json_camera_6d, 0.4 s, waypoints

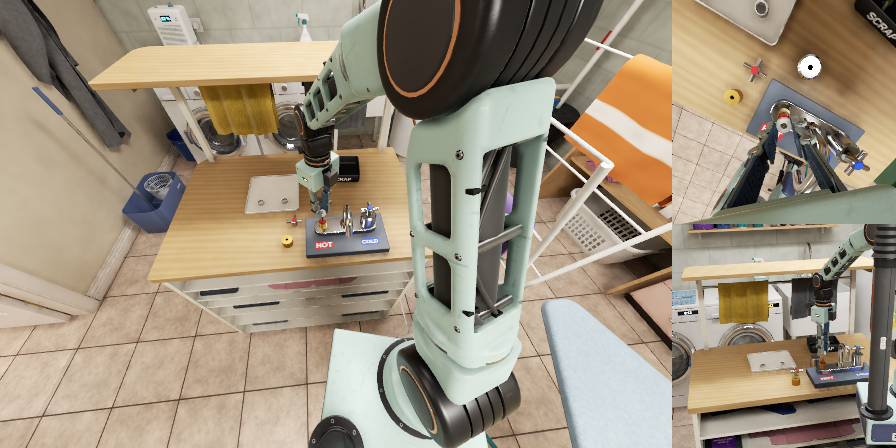R -43 -45 678, 0 60 80, 65 -61 45, 24. Camera 646, 0 -60 -80
{"arm": {"position": [-0.043, -0.045, 0.678], "rotation": [-0.760, -0.519, 0.391, 0.649, -0.609, 0.455], "gripper": 0.024}}

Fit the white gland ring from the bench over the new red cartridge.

{"arm": {"position": [-0.043, -0.038, 0.687], "rotation": [-0.761, -0.519, 0.390, 0.649, -0.610, 0.455], "gripper": 0.020}}
